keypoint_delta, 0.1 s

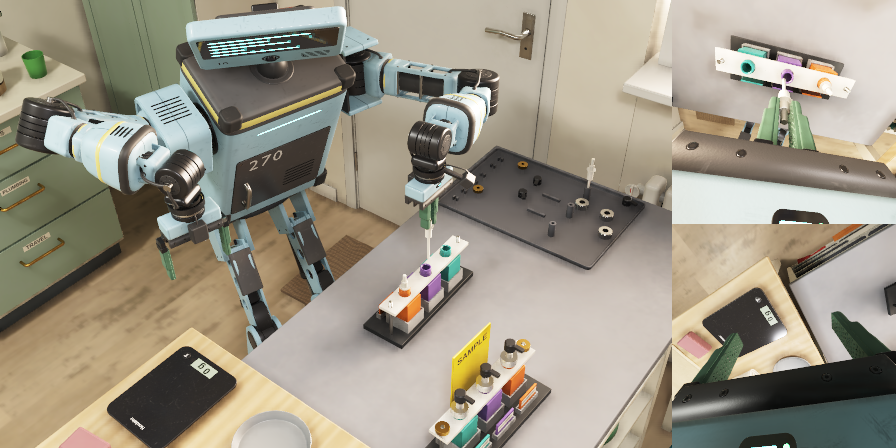R -333 1038 1185, 0 100 0, 83 0 55, 110. L 136 1109 1364, 0 100 0, -64 0 -77, 13. Base. Camera 1362, -4 63 78, 100 6 0

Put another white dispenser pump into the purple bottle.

R500500500 L496507498506500507490500488 B500500500
